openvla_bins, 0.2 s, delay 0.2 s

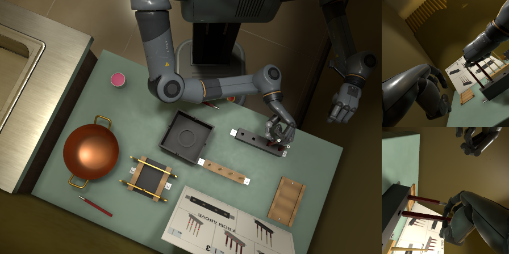R 279 55 1019, -36 93 13, 84 38 -39, 0, tips 17 34 107, 25 54 109, 6 44 67, -13 42 59. L 467 -21 1044, -32 79 53, 27 -46 85, 4, tips 17 -31 107, 25 -60 109, 6 -44 75, -13 -41 67. Base. Camera 1159, 0 -16 -99

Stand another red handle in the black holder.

128 129 132 128 128 128 1 128 128 128 128 128 128 128 128 128 128 128 128 128 128 128 128 128 128 12 128 128 128 128 128 128 128 128 128 128 128 128 128 128 128
